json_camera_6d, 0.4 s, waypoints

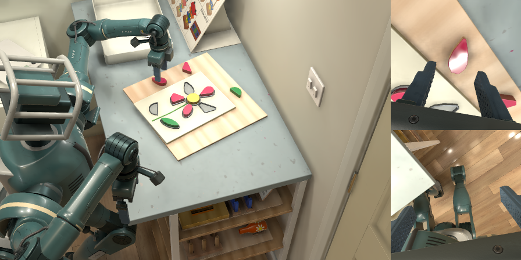R -166 176 1428, 0 64 77, -11 76 -64, 110. L -122 -204 1993, -1 65 76, 32 -72 61, 51. Base. Camera 2321, 0 -64 -77
{"right": {"position": [-0.166, 0.176, 1.428], "rotation": [0.994, 0.087, -0.072, -0.113, 0.761, -0.638], "gripper": 0.110}, "left": {"position": [-0.122, -0.204, 1.993], "rotation": [-0.946, -0.250, 0.205, 0.324, -0.721, 0.613], "gripper": 0.051}, "base": [0.000, 0.000, 0.000]}

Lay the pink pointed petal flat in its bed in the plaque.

{"right": {"position": [-0.166, 0.176, 1.428], "rotation": [0.994, 0.088, -0.072, -0.113, 0.761, -0.638], "gripper": 0.110}, "left": {"position": [-0.124, -0.206, 1.999], "rotation": [-0.941, -0.263, 0.211, 0.337, -0.720, 0.606], "gripper": 0.051}, "base": [0.000, 0.000, 0.000]}
